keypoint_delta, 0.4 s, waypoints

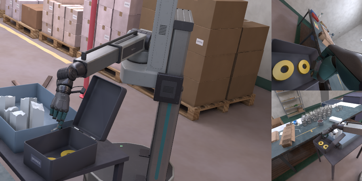R -219 793 1559, -12 98 -18, 14 -16 -98, 10, tips 15 23 122, 15 65 123, 7 32 71, -8 28 64, -17 31 56. Camera 963, 5 35 93, 99 -14 0

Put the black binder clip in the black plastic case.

R492566487521502528516510546t502519494i503483496m500500500r500500500l500500501
